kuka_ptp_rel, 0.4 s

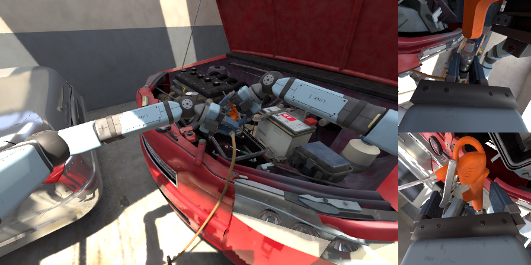R joints 83 18 -81 69 -68 62 -129, 722 14 261, -1 69 -72, -14 -71 -69, 94. L joints 69 31 -72 92 -62 42 -139, 634 2 251, 2 -93 -38, 3 -38 93, 22. Torso joints 185. Camera 153 18 571, 79 17 -58, 21 -98 0

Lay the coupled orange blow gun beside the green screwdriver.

R: PTP_REL {A1 2.35, A2 4.00, A3 -4.98, A4 10.75, A5 -11.80, A6 -11.51, A7 13.56}
L: PTP_REL {A1 -0.03, A2 0.00, A3 0.02, A4 -0.03, A5 0.03, A6 0.02, A7 -0.05}
L: GRIP(0.0)
